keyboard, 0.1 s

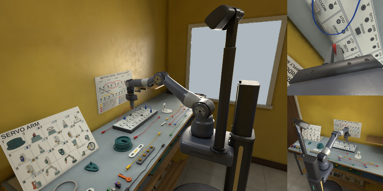R -116 508 1415, 4 100 5, 72 0 -69, 11. Base. Camera 606, -1 27 96, 100 3 0

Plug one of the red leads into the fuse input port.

> d3 r1 s9 k3 e4 j4 x11
